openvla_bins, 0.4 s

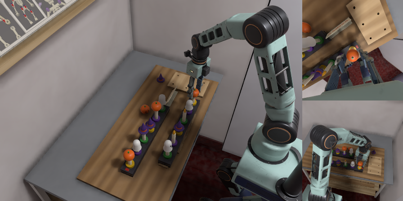R 207 -47 1276, 1 68 73, 68 -54 49, 52. Base. Camera 1035, -1 -68 -73

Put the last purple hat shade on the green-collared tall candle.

114 95 119 128 124 124 77 128 128 128
